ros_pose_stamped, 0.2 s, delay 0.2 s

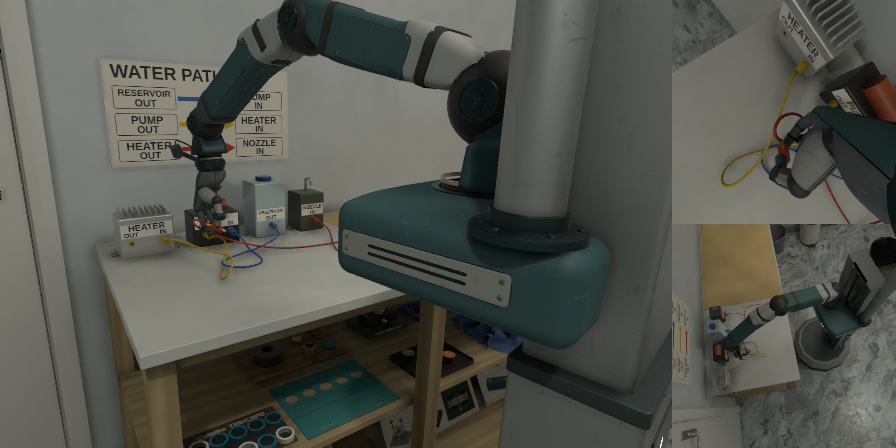R 638 60 79, -68 3 -73, 73 -5 -68, 3, tips 18 34 107, 19 58 108, 7 45 62. Base. Camera -191 512 338, 69 -68 -25, -70 -72 2
pose: {position: {x: 0.6376, y: 0.0599, z: 0.0788}, orientation: {x: -0.677, y: -0.640, z: 0.255, w: 0.260}}
gripper: {position: 0.0028}
thumb: {thumb_x: 0.0177, thumb_y: 0.0337, thumb_z: 0.1066}
index: {index_x: 0.0189, index_y: 0.0580, index_z: 0.1081}
middle: {middle_x: 0.0068, middle_y: 0.0451, middle_z: 0.0622}
base: {forward: 0.0000, left: 0.0000, turn_left: 0.000}

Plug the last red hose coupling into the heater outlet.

pose: {position: {x: 0.6753, y: 0.1104, z: 0.0827}, orientation: {x: -0.508, y: -0.816, z: 0.241, w: 0.131}}
gripper: {position: 0.0000}
thumb: {thumb_x: 0.0200, thumb_y: 0.0536, thumb_z: 0.0944}
index: {index_x: 0.0223, index_y: 0.0390, index_z: 0.0957}
middle: {middle_x: 0.0068, middle_y: 0.0444, middle_z: 0.0629}
base: {forward: 0.0002, left: 0.0000, turn_left: 0.000}
